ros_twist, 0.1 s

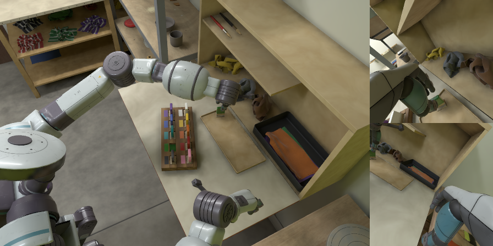R 714 -361 148, 0 0 -100, 100 0 0, 74, tips 21 10 153, 30 105 154, 5 106 155. L 943 120 87, 2 5 -100, -34 -94 -5, 23, tips 22 -36 153, 30 -80 155, 6 -80 154. Base. Camera 418 -595 1088, 26 55 -80, 90 -43 0

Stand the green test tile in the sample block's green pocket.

right_twist: {linear: {x: 0.000, y: 0.000, z: 0.000}, angular: {x: 0.00, y: 0.00, z: 0.00}}
right_gripper: {position: 0.074}
right_thumb: {thumb_x: 0.000, thumb_y: 0.000, thumb_z: 0.000}
right_index: {index_x: 0.000, index_y: 0.000, index_z: 0.000}
right_middle: {middle_x: 0.000, middle_y: 0.000, middle_z: 0.000}
left_twist: {linear: {x: 0.004, y: -0.003, z: -0.041}, angular: {x: 0.00, y: 0.00, z: 0.00}}
left_gripper: {position: 0.024}
left_thumb: {thumb_x: 0.000, thumb_y: 0.000, thumb_z: 0.000}
left_index: {index_x: 0.000, index_y: 0.000, index_z: 0.000}
left_middle: {middle_x: 0.000, middle_y: 0.000, middle_z: 0.000}
cmd_vel: {linear: {x: 0.000, y: 0.000}, angular: {z: 0.00}}
